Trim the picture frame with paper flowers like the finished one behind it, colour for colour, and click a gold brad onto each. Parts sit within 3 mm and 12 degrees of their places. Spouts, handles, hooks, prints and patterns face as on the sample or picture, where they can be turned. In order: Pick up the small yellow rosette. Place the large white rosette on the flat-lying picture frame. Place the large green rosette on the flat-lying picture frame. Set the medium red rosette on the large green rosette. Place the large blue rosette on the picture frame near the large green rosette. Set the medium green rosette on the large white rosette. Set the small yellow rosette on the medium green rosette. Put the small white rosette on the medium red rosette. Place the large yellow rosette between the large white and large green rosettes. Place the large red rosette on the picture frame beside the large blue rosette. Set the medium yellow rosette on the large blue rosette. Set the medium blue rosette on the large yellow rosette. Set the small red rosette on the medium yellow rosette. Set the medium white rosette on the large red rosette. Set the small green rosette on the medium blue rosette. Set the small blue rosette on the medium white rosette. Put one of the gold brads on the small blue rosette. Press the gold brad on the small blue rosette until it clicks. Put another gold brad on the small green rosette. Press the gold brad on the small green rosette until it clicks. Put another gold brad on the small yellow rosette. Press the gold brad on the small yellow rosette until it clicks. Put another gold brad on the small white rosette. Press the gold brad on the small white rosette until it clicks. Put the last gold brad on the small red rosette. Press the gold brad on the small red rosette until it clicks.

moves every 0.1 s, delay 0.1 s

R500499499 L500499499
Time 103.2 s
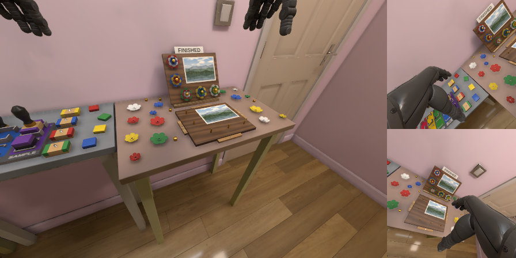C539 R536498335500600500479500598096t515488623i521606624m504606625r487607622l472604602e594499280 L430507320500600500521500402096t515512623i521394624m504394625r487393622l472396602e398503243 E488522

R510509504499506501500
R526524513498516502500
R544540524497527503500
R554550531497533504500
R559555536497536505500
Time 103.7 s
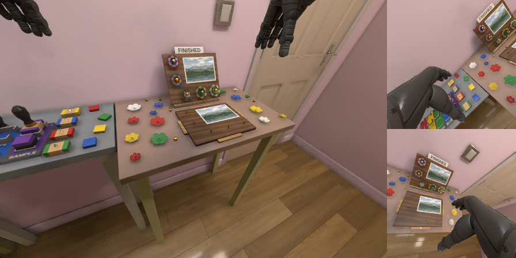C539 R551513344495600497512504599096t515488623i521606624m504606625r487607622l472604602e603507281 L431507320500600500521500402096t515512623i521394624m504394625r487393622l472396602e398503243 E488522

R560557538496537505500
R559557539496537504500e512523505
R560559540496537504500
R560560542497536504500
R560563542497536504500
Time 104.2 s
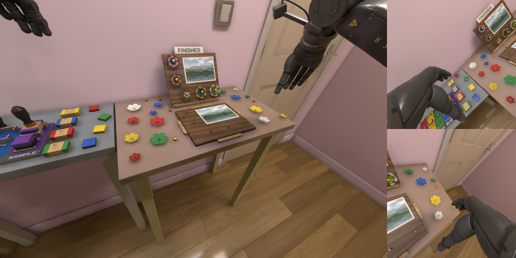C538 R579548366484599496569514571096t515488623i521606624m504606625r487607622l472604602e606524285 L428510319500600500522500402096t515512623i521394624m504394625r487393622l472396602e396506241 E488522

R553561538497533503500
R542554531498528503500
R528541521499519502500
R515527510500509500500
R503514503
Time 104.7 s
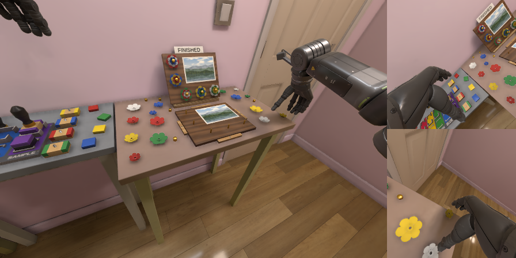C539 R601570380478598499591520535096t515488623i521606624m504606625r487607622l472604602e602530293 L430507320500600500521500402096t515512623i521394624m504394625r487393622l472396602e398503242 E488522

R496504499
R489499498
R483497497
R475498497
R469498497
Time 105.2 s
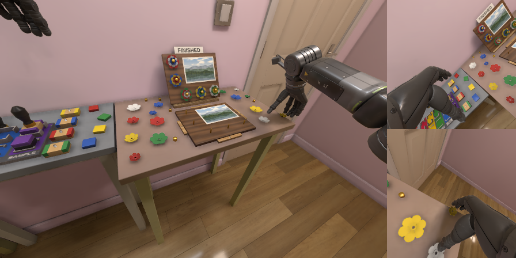C538 R592575380479598500591520536096t515488623i521606624m504606625r487607622l472604602e599534294 L428510319500600500522500402096t515512623i521394624m504394625r487393622l472396602e396506241 E488522

R466498497
R465498497
R468499498
R473499498
R481498498
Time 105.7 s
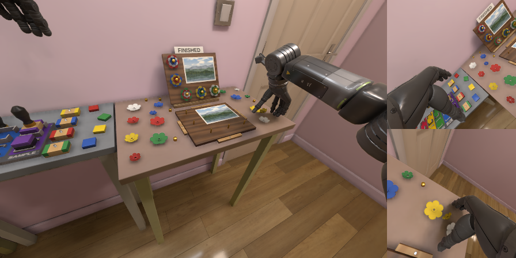C539 R579571379479598500591519535096t515488623i521606624m504607625r487607622l472604602e596530296 L430507320500600500521500402096t515512623i521394624m504394625r487393622l472396602e398503243 E488522

R488498498
R496497498
R503496499
R510488499
R515478499
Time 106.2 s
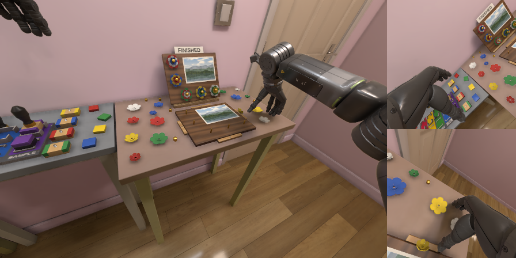C539 R578569379479598500591520536096t515488623i521606624m504607625r487607622l472604602e596529296 L430507320500600500521500402096t515512623i521394624m504394625r487393622l472396602e398503243 E488522

R513478499
R506488499
hold
hold
hold
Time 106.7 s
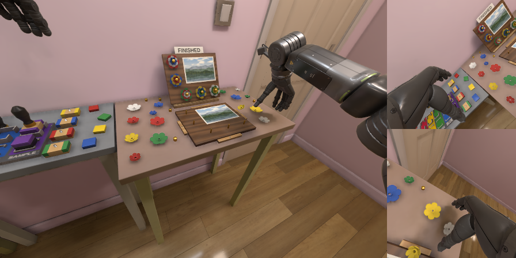C538 R579568379479598500591520536096t515488623i521606624m504607625r487607622l472604602e593531296 L428510319500600500522500402096t515512623i521394624m504394625r487393622l472396602e396506241 E488522

hold
hold
R500497498
R500497497
hold
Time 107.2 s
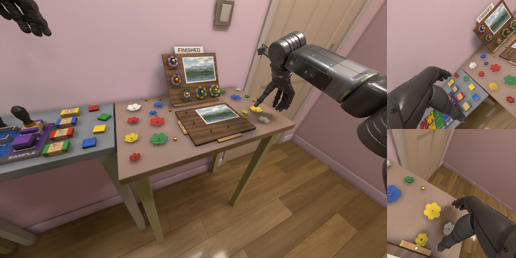C539 R582564378479598500591520536096t515488623i521606624m504607625r487607622l472604602e596527295 L430507320500600500521500402096t515512623i521394624m504394625r487393622l472396602e398503243 E488522

R499498498
R499498499
hold
hold
hold
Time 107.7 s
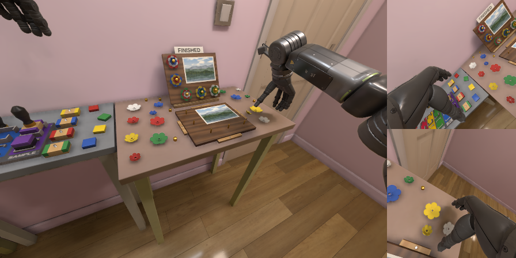C539 R582564378479598500591520536096t515488623i521606624m504607625r487607622l472604602e596527295 L430507320500600500521500402096t515512623i521394624m504394625r487393622l472396602e398503243 E488522

hold
hold
hold
hold
B501500500
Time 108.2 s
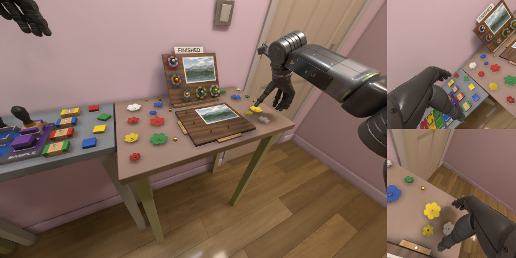C539 R582564378479598500591520536096t515488623i521606624m504607625r487607622l472604602e596527295 L430507320500600500521500402096t515512623i521394624m504394625r487393622l472396602e398503243 E488522

B508498500
B520495500
B533491500
B541489500
B543489500
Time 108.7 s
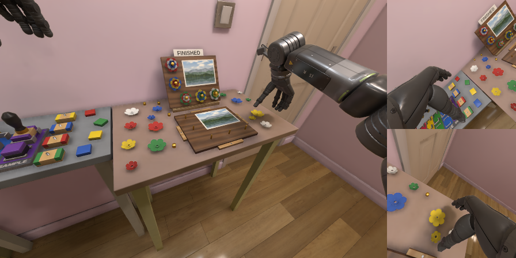C539 R581567384479598500592520535096t515488623i521606624m504607625r487607622l472604602e594530302 L429510326500600500521500402096t515512623i521394624m504394625r487393622l472396602e397506250 E488522

B537490500
B525493500
B511497500
hold
hold
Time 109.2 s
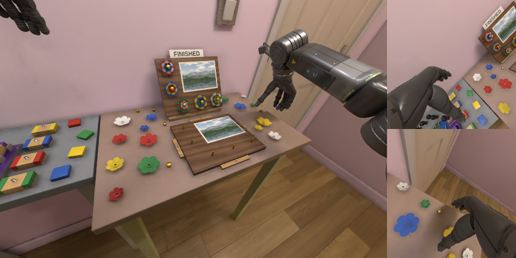C539 R577565376479598500592520535096t515488623i521606624m504607625r487607622l472604602e592528292 L426508317500600500521500402096t515512623i521394624m504394625r487393622l472396602e392504240 E488522

hold
hold
hold
hold
hold
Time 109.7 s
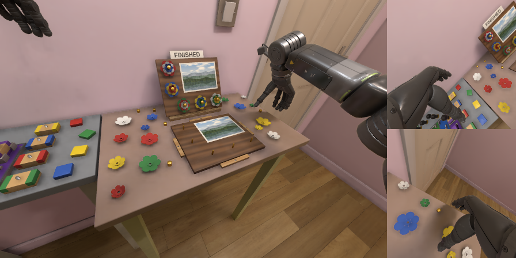C539 R580569376479598500592520535096t515488623i521606624m504607625r487607622l472604602e593532293 L428512319500600500520500402096t515512623i521394624m504394625r487393622l472396602e395508242 E488522

hold
hold
hold
hold
hold
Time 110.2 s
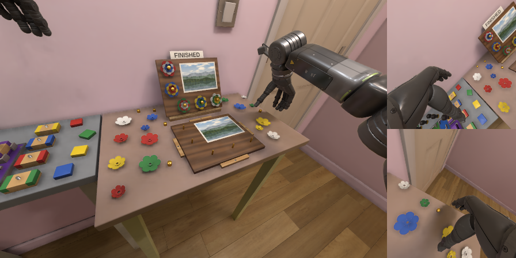C539 R579566379479598500591520536096t515488623i521606624m504607625r487607622l472604602e593529296 L428509320500600500521500402096t515512623i521394624m504394625r487393622l472396602e395505243 E488522

R494495515510497503500
R488493532521494507500
R484494546529491511500
R482497552533490512500
R482501555536489513500
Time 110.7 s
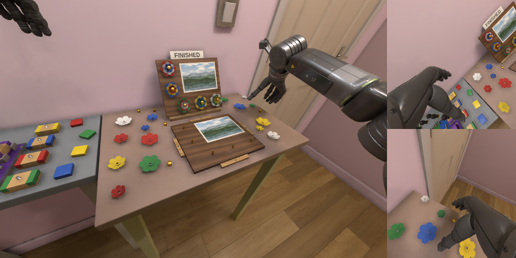C539 R572564397465589530584515552096t515488623i521606624m504607625r487607622l472604602e596534296 L428509320500600500521500402096t515512623i521394624m504394625r487393622l472396602e395505243 E488522

R482506554536489513500
R486512545532491512500
R489517535526493510500
R493516521516496506500
R495512510
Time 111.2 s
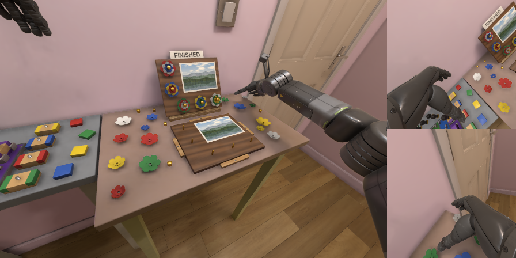C539 R566573417445559560574501567096t515488623i521606624m504607625r487607622l472604602e597550295 L428512319500600500520500402096t515512623i521394624m504394625r487393622l472396602e395508242 E488522

R495505502
R493501497
R488498493
R482498489
R477498484
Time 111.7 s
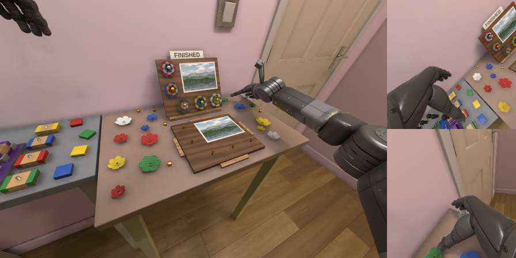C539 R560572418444557560573500568096t515488623i521606624m504607625r487607622l472604602e596548298 L428509320500600500521500402096t515512623i521394624m504394625r487393622l472396602e395505243 E488522

R474498481
R476498481
R479498484
R486499489e499498501
R491499494e497496502
